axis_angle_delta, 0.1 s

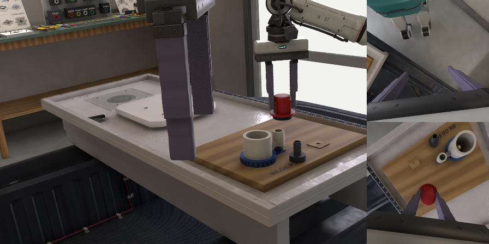R 328 -604 881, 0 0 -100, 99 14 0, 43. L 425 117 1083, 0 0 -100, 0 100 0, 128. Base. Camera 332 596 1250, 20 -93 -32, -98 -18 -9

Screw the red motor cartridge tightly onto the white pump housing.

right position: 1.1 3.6 2.3; rotation: 0.00 0.00 1.00 17.5; gripper: 3.1
left position: 0.0 0.0 0.0
base: 0.0 0.0 0.0
